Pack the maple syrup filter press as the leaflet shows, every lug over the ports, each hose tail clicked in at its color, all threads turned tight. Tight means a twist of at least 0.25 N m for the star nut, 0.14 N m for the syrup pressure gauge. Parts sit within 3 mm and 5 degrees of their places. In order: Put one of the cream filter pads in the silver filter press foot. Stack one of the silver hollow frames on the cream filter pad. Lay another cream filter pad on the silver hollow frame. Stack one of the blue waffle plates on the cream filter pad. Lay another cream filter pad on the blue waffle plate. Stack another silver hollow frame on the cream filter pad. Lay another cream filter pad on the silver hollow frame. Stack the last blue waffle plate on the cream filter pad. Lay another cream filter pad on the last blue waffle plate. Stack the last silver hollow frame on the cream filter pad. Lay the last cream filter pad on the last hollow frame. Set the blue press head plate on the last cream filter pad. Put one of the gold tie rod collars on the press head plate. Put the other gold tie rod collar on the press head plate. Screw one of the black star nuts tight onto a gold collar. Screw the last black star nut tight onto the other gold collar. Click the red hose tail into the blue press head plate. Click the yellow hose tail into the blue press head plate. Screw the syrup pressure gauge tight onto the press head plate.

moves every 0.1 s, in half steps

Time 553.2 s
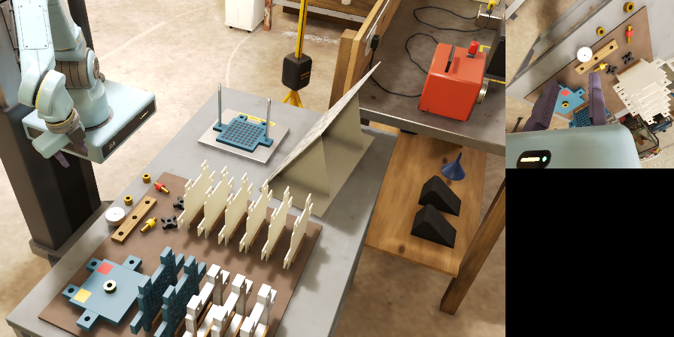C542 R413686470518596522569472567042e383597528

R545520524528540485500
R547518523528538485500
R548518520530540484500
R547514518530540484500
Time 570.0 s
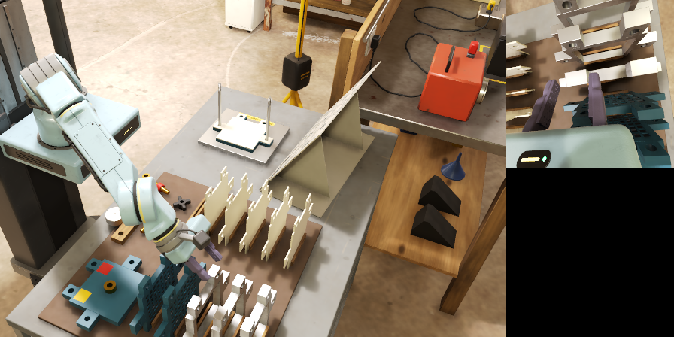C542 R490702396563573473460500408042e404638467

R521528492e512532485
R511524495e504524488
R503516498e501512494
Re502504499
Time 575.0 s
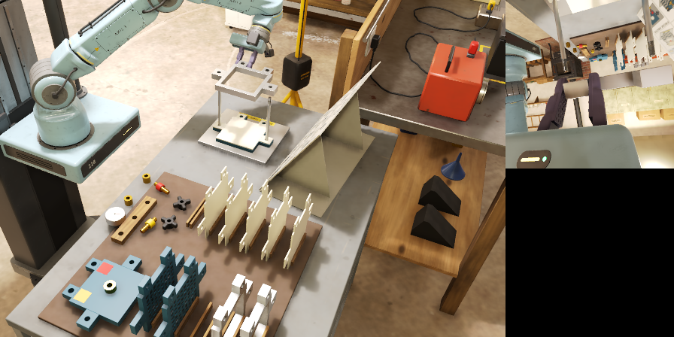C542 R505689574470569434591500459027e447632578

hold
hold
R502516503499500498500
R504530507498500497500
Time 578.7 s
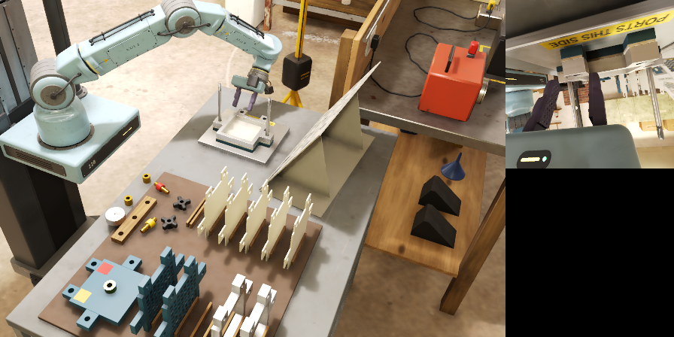C542 R507725577472572437591499458042e457650578

R488402507510508489500
R472392489515510486500
R464396476518512484500
R458402463521514480500e434392428
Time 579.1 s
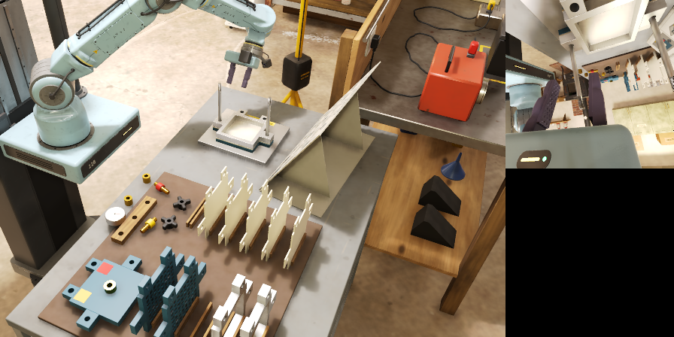C542 R501702574477582448587493450042e447629570

R453410454524514478500
R447422441527516476500
R443434434531516474500
R442448425532514473500
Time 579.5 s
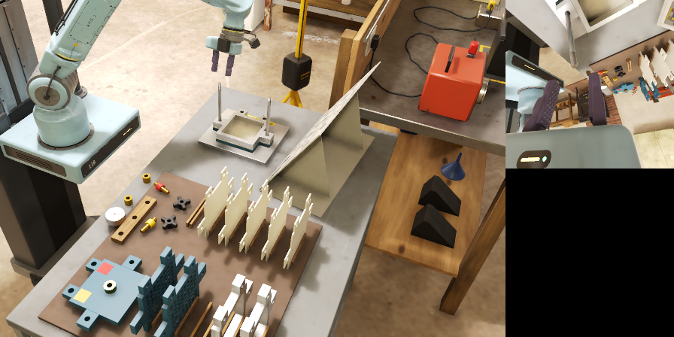C542 R489685561490595470579489439042e427607553

R442460418533516470500
R444468414535516469500
R448474412534516467500
R456480414531516467500
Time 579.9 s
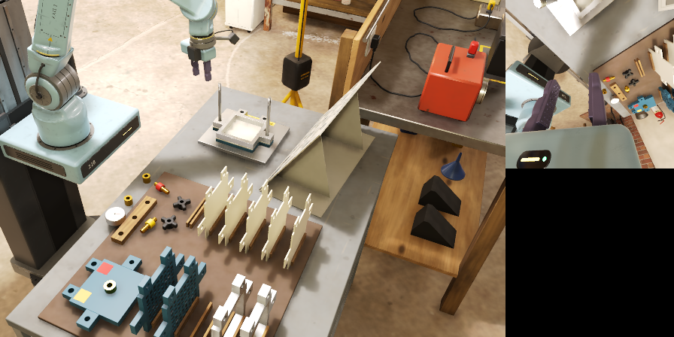C542 R477679541512599495567488427042e400593542

R463486417529516468500
R472492421528518469500
R478496427528518469500
R485502431525516468500
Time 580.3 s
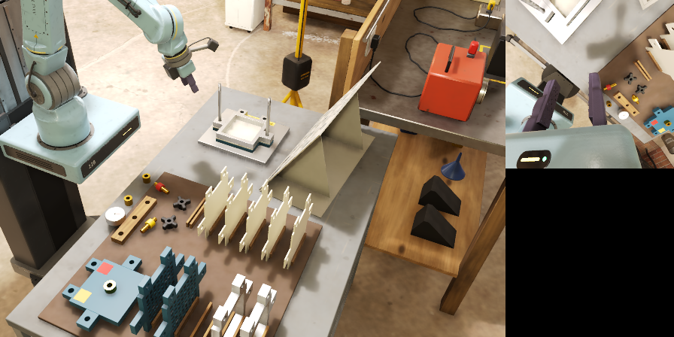C542 R471677524536593512554490417042e386590540

R491504433523518469500
R494506433521518470500
R495508435520518468500
R497510438519520470500
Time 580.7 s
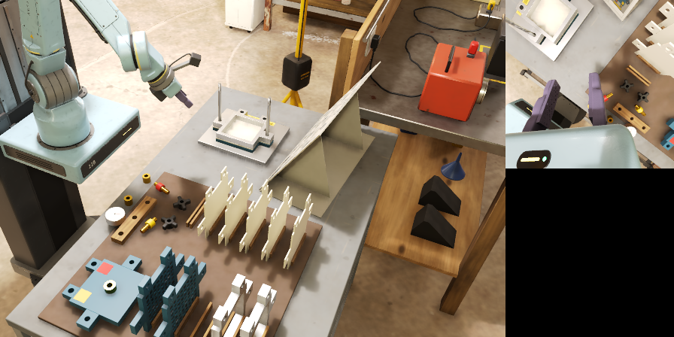C542 R469679510558579519540493408042e384590536

R501514438518522468500
R506516437515522467500e509510447
R510518440510526468500
R511522446510528470500
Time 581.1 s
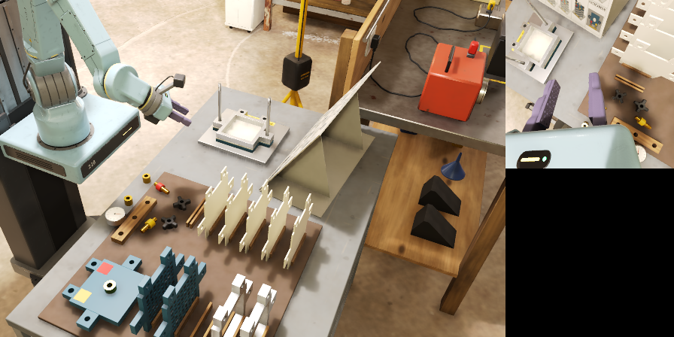C542 R471683496578561513520495402042e386592525

R516526454508526471500
R521530454504530472500e543520459
R522532456500532474500e555522468
R527536460499536475500
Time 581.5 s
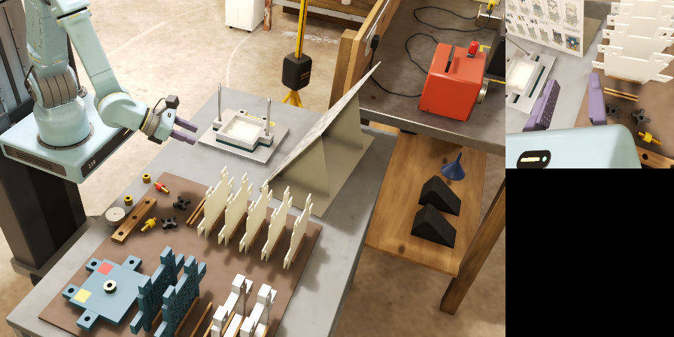C542 R475690486590543495496497400042e395597516

R530540458499540472500
R530542458497540473500
R530542460496538474500
R523532469496530479500
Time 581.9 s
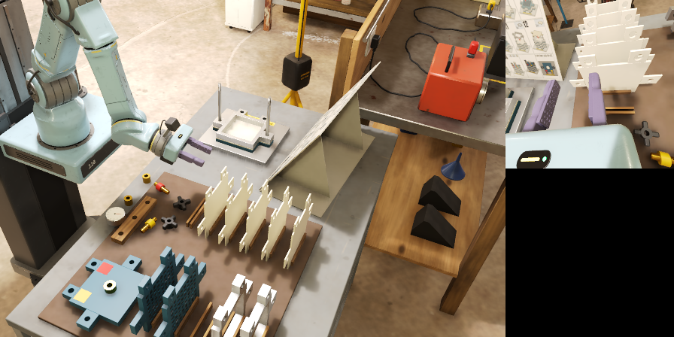C542 R481699477591526468467498406042e410607506

R513520480499520487500
R506510491500512493500
R503504498500504496500
hold
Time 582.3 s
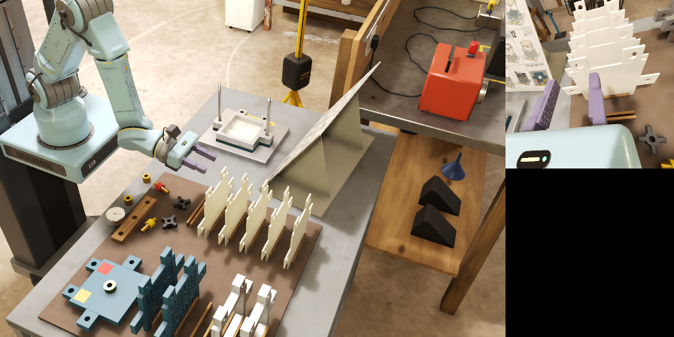C542 R483701475590521461460500408042e417611504

hold
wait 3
R501498502
hold
R501500502
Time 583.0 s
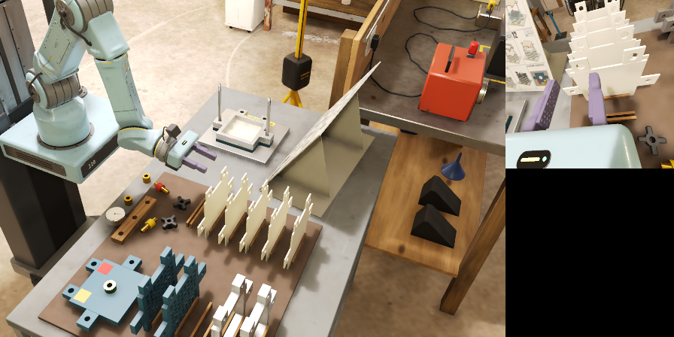C542 R483701475590521461461500408042e417611504

hold
hold
R515508493
R528514488500502500500
R532514487
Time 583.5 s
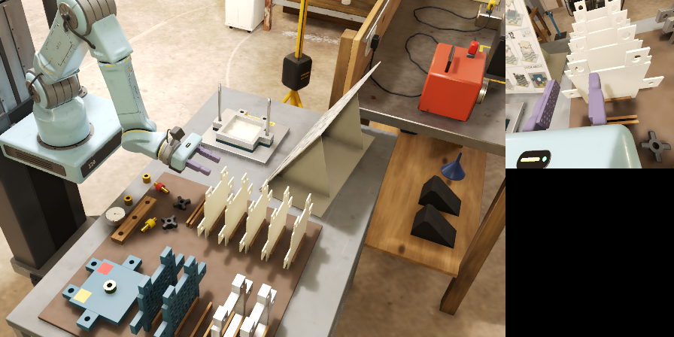C542 R486702473590521461460500408042e419613503

R529508489
R524506490
R521506492
R511502495
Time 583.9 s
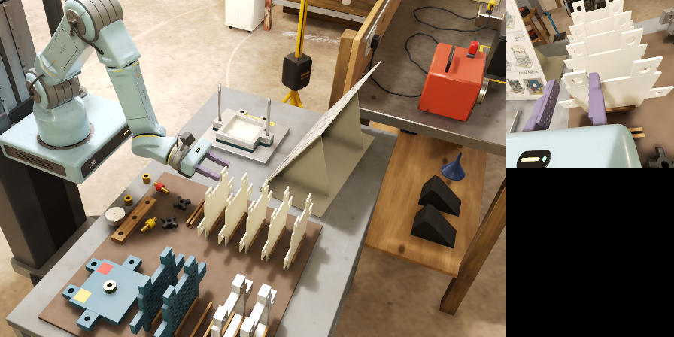C542 R492704471590521461460500408042e422616502

hold
hold
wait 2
R499500498
hold
